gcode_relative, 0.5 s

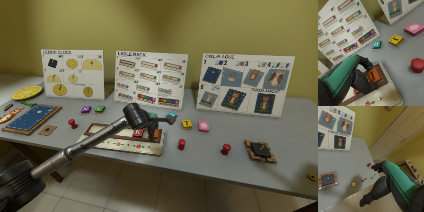R 421 -412 270, -1 0 -100, 69 -72 -1, 96, tips 15 -12 123, 21 106 124, 4 106 125, -13 107 122, -28 104 102. L 507 127 38, 0 -5 -100, -100 -6 0, 40, tips 15 -19 124, 24 -73 125, 6 -73 125, -10 -42 56, -22 -41 51. Base. Head 11 32. Camera 149 18 494, 76 17 -63, 20 -98 -3

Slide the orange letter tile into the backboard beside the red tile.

T2 G91 G1 X6.7 Y-1.7 Z-2.5 A1.3 B0.1 C0.0 S25.1
